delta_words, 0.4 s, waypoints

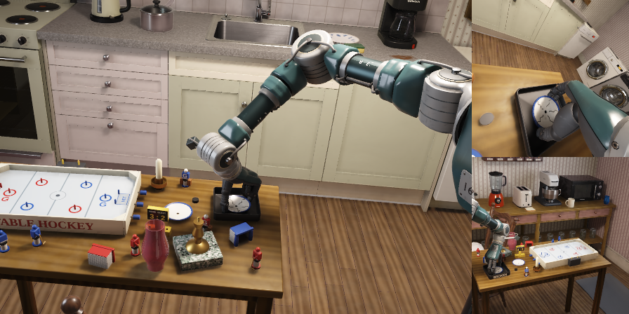R 57 749 1050, -1 100 0, 69 1 73, 69, tips 16 4 125, 24 89 126, 6 88 125, -10 43 56, -22 42 51. Camera 770, 4 50 86, 100 -7 0

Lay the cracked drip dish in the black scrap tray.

R up 10 open 5t500497500i500504499m500502500r500499500l500500500
